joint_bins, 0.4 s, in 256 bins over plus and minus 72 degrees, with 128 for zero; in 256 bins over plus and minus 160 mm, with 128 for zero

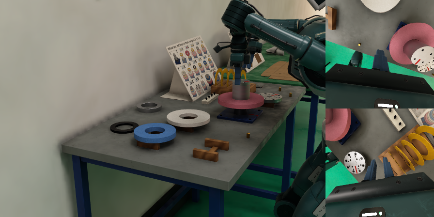R joints 77 97 -76 95 -70 83 -53, 364 -503 162, 14 30 -94, 78 -62 -8, 20. L joints 117 3 -106 99 -64 73 86, 356 -65 194, 1 0 -100, -4 -100 0, 0. Torso joints 418. Base. Camera 173 1563 620, 28 -91 -31, -96 -28 -3

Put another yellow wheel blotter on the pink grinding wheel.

127 116 129 91 134 142 70 46 131 131 130 131 131 130 132 0 128 128 128 128
